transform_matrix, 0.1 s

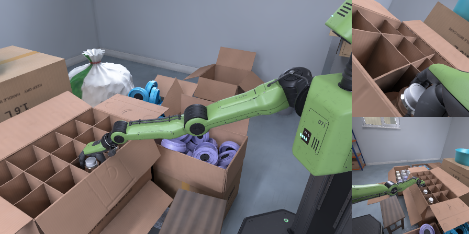R 752 -401 587, 13 -6 -99, 90 -41 15, 58, tips 15 10 124, 23 84 125, 7 82 125, -10 40 66. Camera 633 483 1339, -21 -82 -53, -97 25 0
matrix: 0.416 0.900 0.132 0.752 0.909 -0.411 -0.064 -0.401 -0.003 0.147 -0.989 0.587; gripper: 0.058; thumb: 0.015 0.010 0.124; index: 0.023 0.084 0.125; middle: 0.007 0.082 0.125; ring: -0.010 0.040 0.066

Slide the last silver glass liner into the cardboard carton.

matrix: 0.417 0.900 0.129 0.755 0.909 -0.412 -0.062 -0.402 -0.003 0.143 -0.990 0.594; gripper: 0.076; thumb: 0.015 0.001 0.124; index: 0.023 0.092 0.125; middle: 0.006 0.102 0.123; ring: -0.010 0.040 0.065
